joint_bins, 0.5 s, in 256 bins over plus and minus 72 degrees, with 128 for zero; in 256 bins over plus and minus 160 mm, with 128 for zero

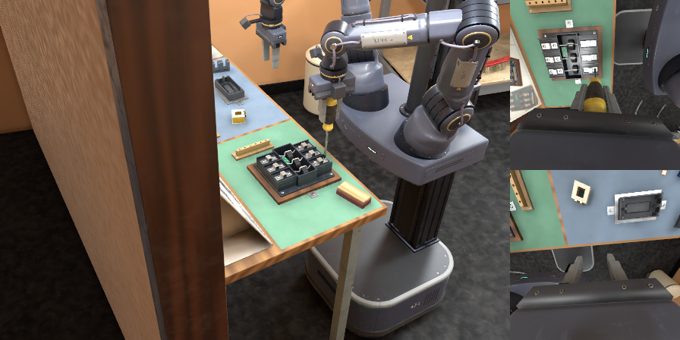R joints -46 -2 -48 114 -23 69 7, 339 -290 1028, 0 0 -100, 0 -100 0, 45. L joints -5 17 29 101 -26 77 -55, 384 97 1064, 0 1 -100, -99 13 0, 29. Torso joints 500. Base. Camera 1146 1092 1915, -36 -67 -64, -88 48 0

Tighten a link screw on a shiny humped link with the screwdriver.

128 128 128 128 128 128 128 105 143 132 147 128 122 131 34 1 128 128 128 128
